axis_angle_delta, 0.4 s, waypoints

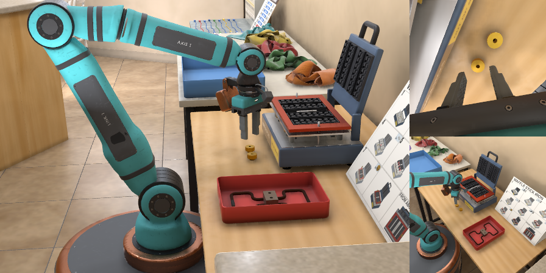R 306 128 62, 0 0 -100, -39 -92 0, 42. Camera 764 -1367 639, -35 87 -35, 93 36 -3

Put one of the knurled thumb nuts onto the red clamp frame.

position: -0.1 0.0 -4.5; rotation: -0.02 0.04 1.00 2.2
